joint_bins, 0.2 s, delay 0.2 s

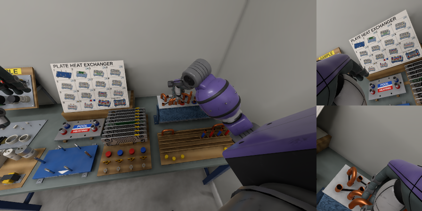R joints 31 42 -4 125 27 -101 39, 444 -316 246, 3 0 -100, 94 -34 3, 8, tips 15 35 124, 23 59 125, 6 58 125, -10 42 56. L joints 125 58 -83 127 -99 91 -111, 408 167 444, 0 0 -100, -100 0 0, 96, tips 15 12 123, 21 -106 124, 4 -106 125, -13 -107 122. Torso joints 518. Base. Head -27 44. Camera 102 -37 610, 64 -33 -70, -46 -89 0

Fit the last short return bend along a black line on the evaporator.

146 123 118 95 123 145 117 0 128 128 128 128 128 128 128 128 128 127 129 127 128 128 128 128 128 128 128 255 128 128 128 128 128 128 128 128 128 128 128 128 128 128 128 128 128 128
